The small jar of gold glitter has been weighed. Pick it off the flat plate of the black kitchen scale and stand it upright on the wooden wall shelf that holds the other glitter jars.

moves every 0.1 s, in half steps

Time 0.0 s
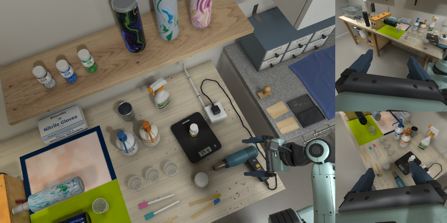C566 R551725306428568513502484599094e588703226 L558723124426539555563514576094e644703154

hold
R492510512500504502500
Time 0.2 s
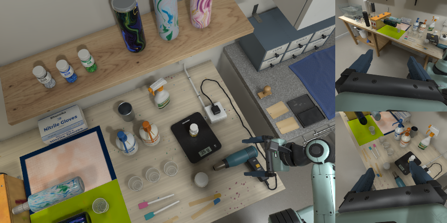C566 R551725306428568513502483599094e588703226 L558723124426539555563514576094e644703154

R481524528499508506500
R463544552500514512500
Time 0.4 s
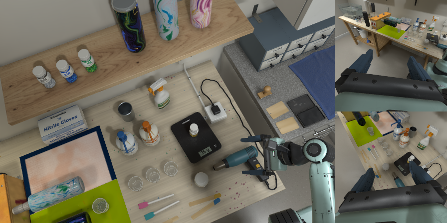C566 R550726307428568514504483599094e587702226 L558723124426539555563514576094e644703154

R449562573500520518500
R438576588500524522500
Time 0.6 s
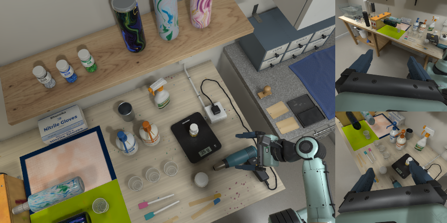C566 R545732315425563519511484598094e586702228 L558723124426539555563514576094e644703154

R435582596501526524500e480486553
R434586599501528524500e480484563
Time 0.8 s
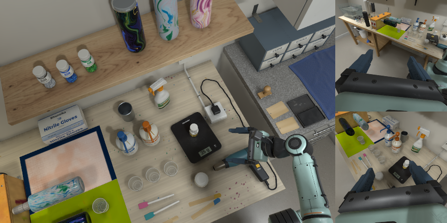C566 R541737320423559523517485597094e585701232 L558723124426539555563514576094e644703154

R434586599501528524500e480486573
R435588596501528524500e484486583
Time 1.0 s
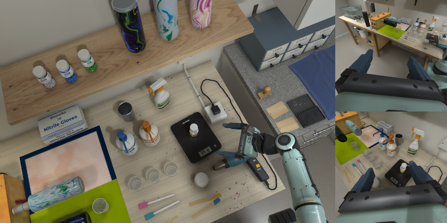C566 R534746331420552530528487595094e583699238 L558723124426539555563514576094e644703154

R437590594501528524500e480490594
R440596589501530524500
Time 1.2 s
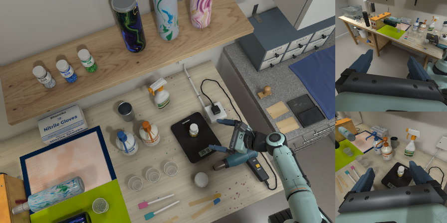C566 R528753338419546536535489593094e582698246 L558723124426539555563514576094e644703154

R444602587501530524500
R448610578501530524500
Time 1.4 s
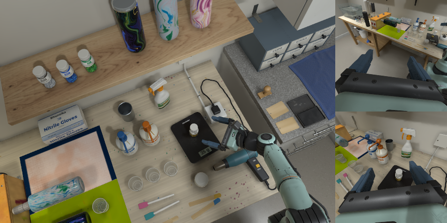C566 R524761345419541543544492590094e580698254 L558723124426539555563514576094e644703154

R455616572501528524500
R463616560500528522500
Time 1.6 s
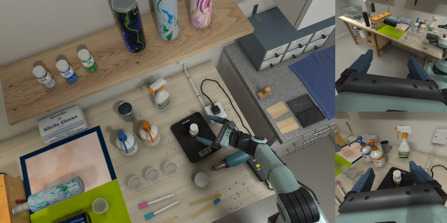C566 R520771351420535549551495586094e576699265 L558723124426539555563514576094e644703154

R473608548500524520500
R480590532501520516500
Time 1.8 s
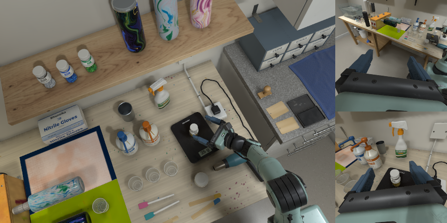C566 R517780355422531554557499582094e571702275 L558723124426539555563514576094e644703154

R488572521502514510500
R494548509501508506500
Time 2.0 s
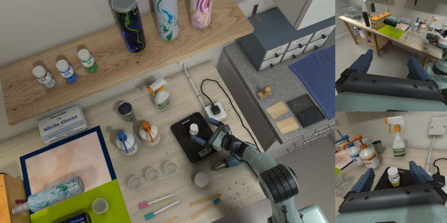C566 R516786356423528557560500580094e568706281 L558723124426539555563514576094e644703154

R497526505
hold
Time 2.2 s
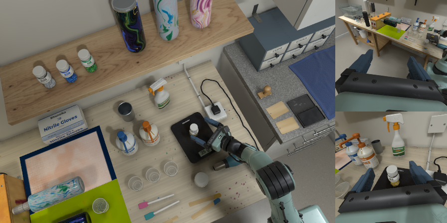C566 R516788357423527558560500580094e566707284 L558723124426539555563514576094e644703154

hold
hold
R495522505
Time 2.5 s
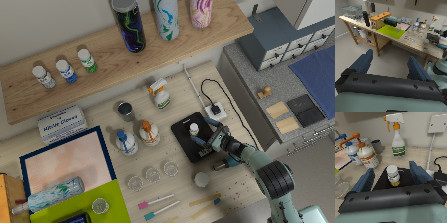C566 R516788357423527558560500580094e566707285 L558723124426539555563514576094e644703154

R487544509500500500492
R476566515
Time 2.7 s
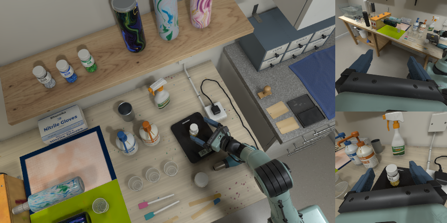C566 R516789357423528558560500580094e565709287 L558723124426539555563514576094e644703154

R469574520500498500490
R468568523
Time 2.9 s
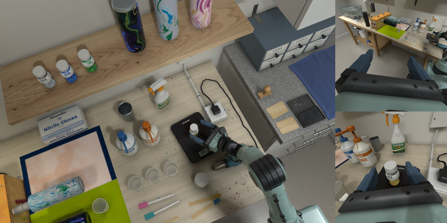C566 R513796359423528558560500580076e562713292 L558723124426539555563514576094e644703154

R468554523500500500490
R473534520
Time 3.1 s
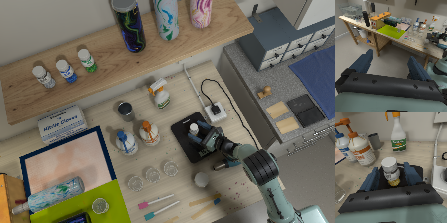C566 R511800361423528557560500580066e559717297 L558723124426539555563514576094e644703154

R478520514
hold
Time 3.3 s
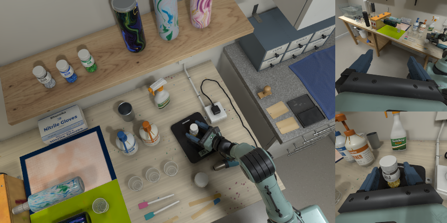C566 R508804362423527558560500580066e558719298 L558723124426539555563514576094e644703154

hold
hold
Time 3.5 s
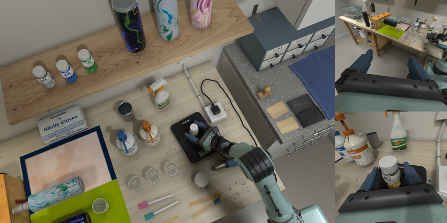C566 R508804363423527558560500580066e557719299 L558723124426539555563514576094e644703154

R500500500500500500490
hold
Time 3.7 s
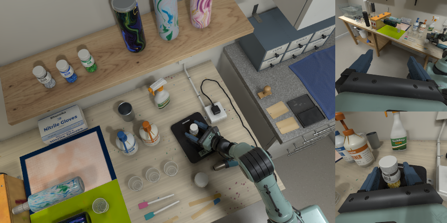C566 R508804363423527558560500580056e557719299 L558723124426539555563514576094e644703154

hold
hold
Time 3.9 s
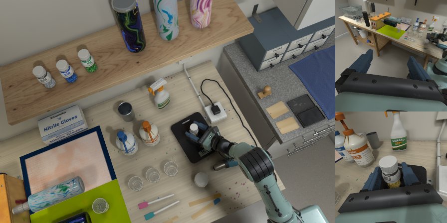C566 R508804363423527558560500580056e557719299 L558723124426539555563514576094e644703154

R500500500500500500481
hold
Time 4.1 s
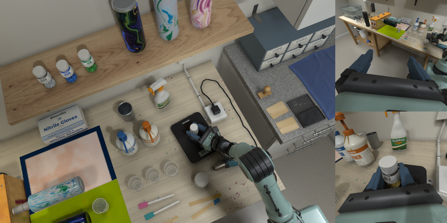C566 R508804363423527558560500580041e557719299 L558723124426539555563514576094e644703154

hold
hold
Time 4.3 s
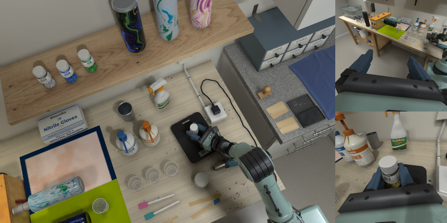C566 R508804363423527558560500580041e557719299 L558723124426539555563514576094e644703154

hold
hold
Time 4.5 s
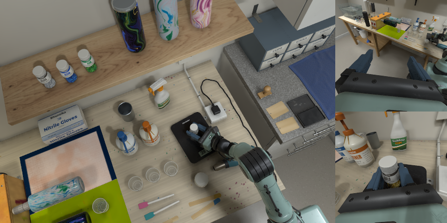C566 R508804363423527558560500580041e557719299 L558723124426539555563514576094e644703154

R500496500 L500496500
R498482500e496484499 L500482500e498484500
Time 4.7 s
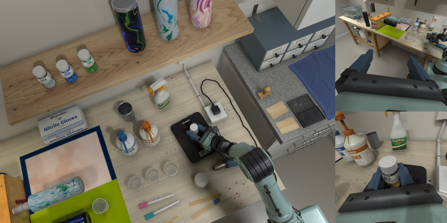C566 R508804363423527558560500580041e557719299 L558723124426539555563514576094e644703154

R498464498e489466494 L498462500e498466500
R495444497e484448491 L498442498e496450501
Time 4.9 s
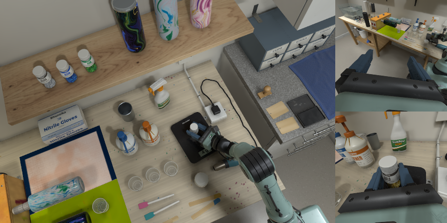C566 R508803363423527558560500580041e557717298 L558721124426539555563514576094e644701154

R493434495e482438489 L495434497e496444501
R493434497e482438491 L496434499500500500500e494442501
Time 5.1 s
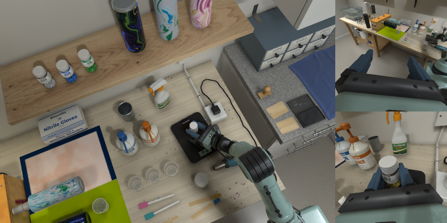C566 R507796362423527558560500580041e555712297 L558715124426539555563514576094e644696154

R498440500e479442496 L500440500e496442503
R500446500e476446501 L500446500e494442503
